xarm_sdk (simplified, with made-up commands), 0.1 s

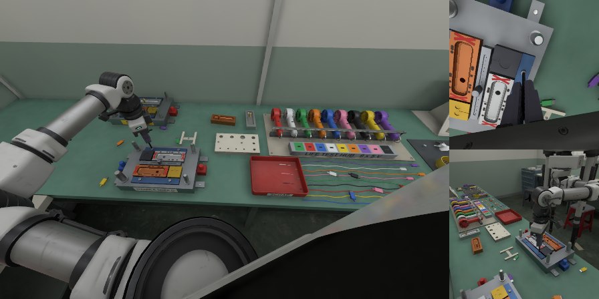R 744 91 112, 0 0 -100, 99 11 0, 4. Base. Head -22 52. Camera 240 -28 585, 57 -23 -79, -38 -93 0
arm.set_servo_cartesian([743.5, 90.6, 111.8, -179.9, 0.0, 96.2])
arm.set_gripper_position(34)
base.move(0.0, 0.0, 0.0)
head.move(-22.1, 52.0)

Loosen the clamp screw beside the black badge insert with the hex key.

arm.set_servo_cartesian([741.8, 89.1, 122.8, -179.9, 0.0, 80.7])
arm.set_gripper_position(0)
base.move(-0.1, 0.0, 0.0)
